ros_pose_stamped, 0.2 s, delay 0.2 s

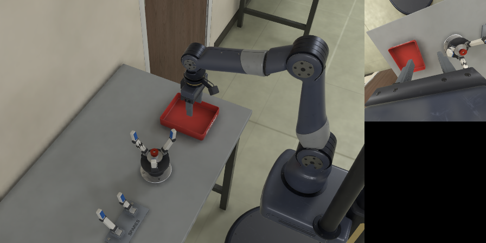R 488 26 264, -1 -1 -100, 1 100 -1, 60. Camera 91 885 1315, 29 -57 -77, -89 -46 0
pose: {position: {x: 0.4878, y: 0.0264, z: 0.2644}, orientation: {x: -0.005, y: -1.000, z: 0.003, w: 0.005}}
gripper: {position: 0.0595}

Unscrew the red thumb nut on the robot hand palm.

pose: {position: {x: 0.5178, y: 0.1161, z: 0.2595}, orientation: {x: -0.005, y: -1.000, z: 0.000, w: 0.004}}
